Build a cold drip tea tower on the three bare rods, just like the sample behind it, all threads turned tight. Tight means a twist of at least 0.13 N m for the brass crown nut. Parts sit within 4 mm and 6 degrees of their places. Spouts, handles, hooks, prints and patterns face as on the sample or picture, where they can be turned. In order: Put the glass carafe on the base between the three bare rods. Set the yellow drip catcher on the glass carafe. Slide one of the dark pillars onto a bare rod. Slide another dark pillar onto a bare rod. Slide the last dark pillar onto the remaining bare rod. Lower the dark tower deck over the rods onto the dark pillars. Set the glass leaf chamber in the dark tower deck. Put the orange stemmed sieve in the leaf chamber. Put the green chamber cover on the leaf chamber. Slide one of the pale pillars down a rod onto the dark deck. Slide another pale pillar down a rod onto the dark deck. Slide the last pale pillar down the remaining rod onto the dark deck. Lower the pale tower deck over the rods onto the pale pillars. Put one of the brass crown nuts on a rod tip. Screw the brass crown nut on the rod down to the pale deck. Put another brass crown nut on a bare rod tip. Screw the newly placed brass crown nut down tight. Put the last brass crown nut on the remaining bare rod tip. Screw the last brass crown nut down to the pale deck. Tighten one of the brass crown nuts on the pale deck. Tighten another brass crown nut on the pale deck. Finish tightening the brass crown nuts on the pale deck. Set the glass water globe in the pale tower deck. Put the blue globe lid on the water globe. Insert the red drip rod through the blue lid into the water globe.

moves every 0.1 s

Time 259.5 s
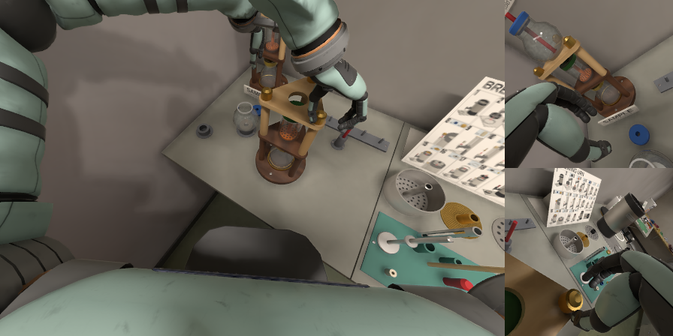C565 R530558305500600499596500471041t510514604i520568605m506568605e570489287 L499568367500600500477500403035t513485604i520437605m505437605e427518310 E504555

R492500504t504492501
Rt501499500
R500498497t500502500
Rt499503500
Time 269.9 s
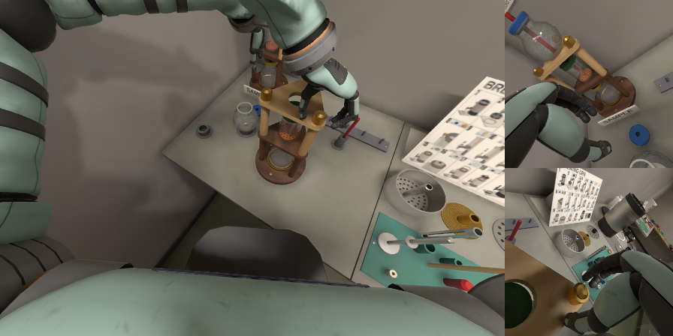C565 R529558306500600500596500471045t513510604i520568605m506568605e569489286 L499568366500600500477500403035t513485604i520437605m505437605e427518310 E504555

R514497499
R512498504
R512499504
R513500500t501506500
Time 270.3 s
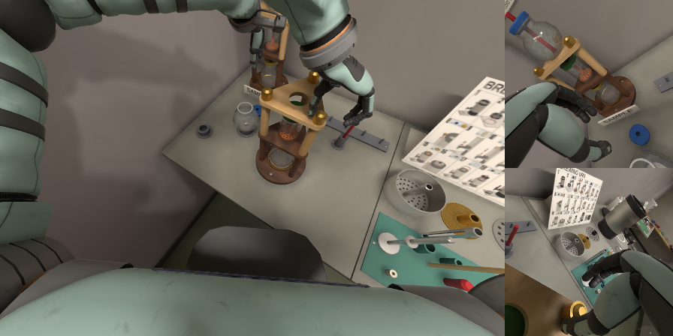C565 R535558307500600500596500471052t513503604i520568605m506568605e573488285 L499568366500600500477500403035t513485604i520437605m505437605e427518310 E504555

R513500494t500509500
R511499488t498512500
R506499483t494514500
R500499481t492516500
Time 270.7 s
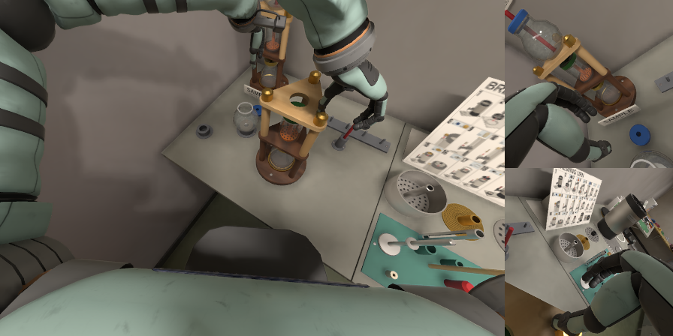C565 R538558304500600500595500470053t525503604i520568605m506568605e577488282 L499568366500600500477500403035t513485604i520437605m505437605e427518308 E504555

R494499483t488516500
R489499486t483518500
R488499491t479518500
R488500495t474515500
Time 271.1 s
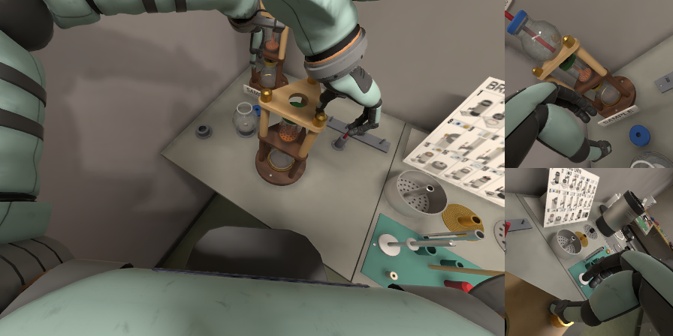C565 R534558301500600500595500469044t534511603i520568605m506568605e574488283 L499568365500600499477499403035t513485604i520437605m505437605e426518308 E504555

R490500500t472512500
R492500504t470509499
R491501504t476512497
R489501505t485508496
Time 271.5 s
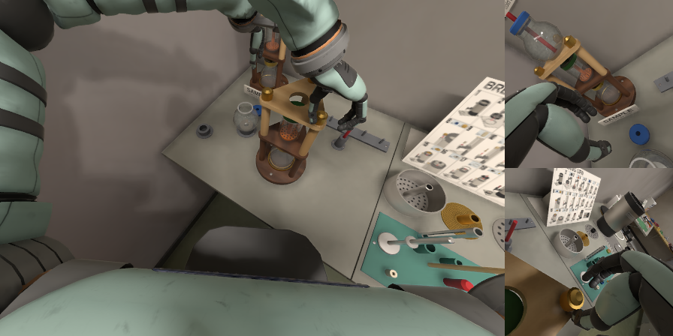C565 R531558304500600500595500470037t507518604i520568605m506568605e570489286 L499568366500600500477500403035t513485604i520437605m505437605e427518309 E504555

R492500504t500495500
Rt509490502
Rt513489503
hold
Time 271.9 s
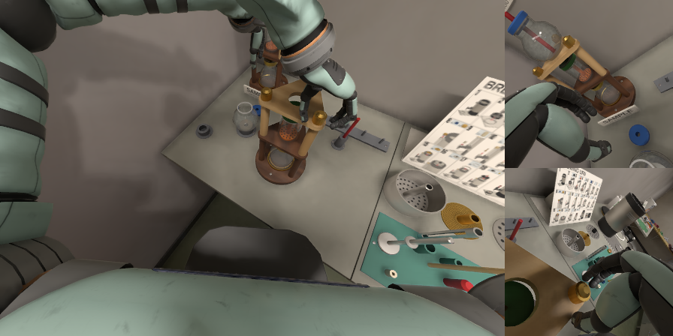C565 R528559306500600499596500471041t508514604i520568605m506568605e567489287 L499568366500600500477500403035t513485604i520437605m505437605e427518309 E504555

hold
hold
hold
R500498499
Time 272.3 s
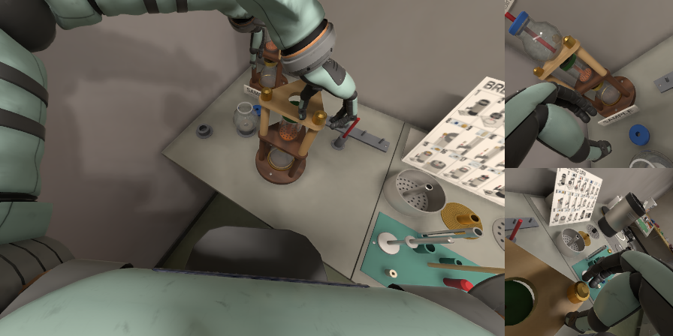C565 R528559306500600500596500471044t512511604i520568605m506568605e567489287 L499568366500600500477500403035t513485604i520437605m505437605e427518310 E504555

hold
hold
hold
R510498499
R518497500
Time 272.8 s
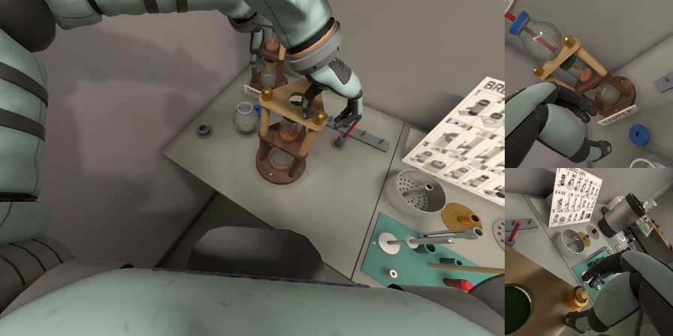C565 R531558306500600500596500471044t512511604i520568605m506568605e569489286 L499568366500600500477500403035t513485604i520437605m505437605e427518310 E504555

R517497503
R513498506501500500500
R513499504
R514499498500501500500t501507500
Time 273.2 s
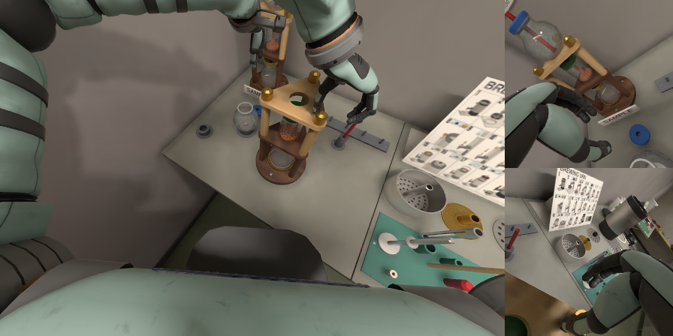C565 R536558308500600500596500471050t514505604i520568605m506568605e574488284 L499568366500600500477500403035t513485604i520437605m505437605e427518309 E504555

R512499492
R509499488t498508500
R503499485t495508499
R497499484t493507499
